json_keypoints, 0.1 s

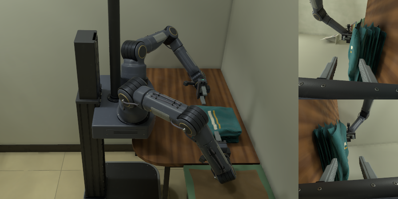R 449 -251 100, 1 100 0, -1 0 100, 50. L 450 77 103, -1 -100 0, 0 0 -100, 50. Base. Camera 59 -1469 1163, 5 82 -57, 100 -4 3
{"right": {"points": [448.3, -370.5, 99.5, 449.7, -250.4, 64.8, 449.3, -250.6, 134.7]}, "left": {"points": [450.6, 196.9, 102.5, 449.5, 76.9, 67.7, 449.5, 77.0, 137.6]}, "base": [0.0, 0.0, 0.000]}

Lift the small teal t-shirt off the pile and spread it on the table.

{"right": {"points": [424.1, -373.2, 96.2, 425.3, -253.1, 61.4, 424.8, -253.2, 131.3]}, "left": {"points": [425.7, 196.4, 100.0, 425.4, 76.3, 65.3, 425.5, 76.5, 135.2]}, "base": [-0.1, 0.0, 0.000]}
